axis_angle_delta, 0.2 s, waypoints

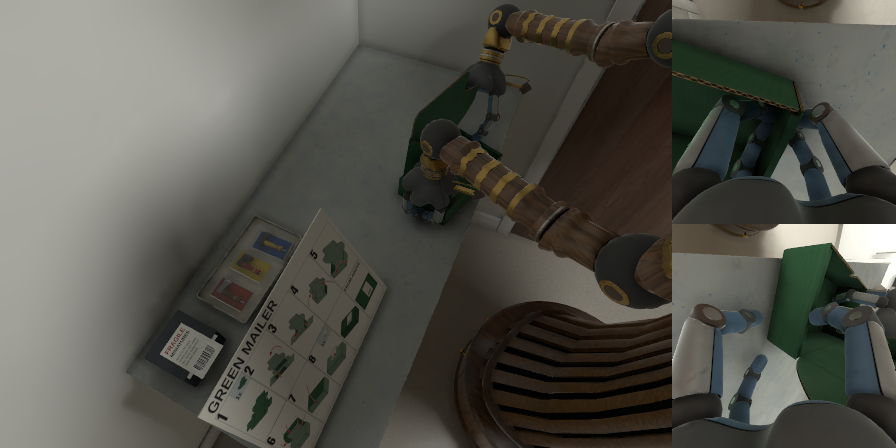R 646 -174 62, -21 65 -73, 51 71 48, 88, tips 0 -53 179, 58 3 179, -1 55 179, -54 0 179. L 571 81 14, 0 0 -100, -90 43 0, 9, tips 0 7 174, 20 -5 169, 11 -22 169, -6 -5 173. Base. Camera 274 614 972, 40 -31 -86, -70 -71 -7

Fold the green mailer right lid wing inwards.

right position: 0.5 -1.4 1.6; rotation: -0.82 -0.56 -0.16 6.1; gripper: 8.1; thumb: 0.0 0.0 0.0; index: -0.8 -0.7 -0.1; middle: 0.3 -0.7 -0.1; ring: -0.1 0.0 0.0
left position: 0.0 0.4 -0.4; rotation: 0.62 0.18 0.76 0.8; gripper: 0.0; thumb: 0.0 -1.6 -1.1; index: -1.3 0.5 -0.7; middle: -1.1 1.2 -0.6; ring: 2.6 0.5 -1.9
base: 0.0 0.0 0.0
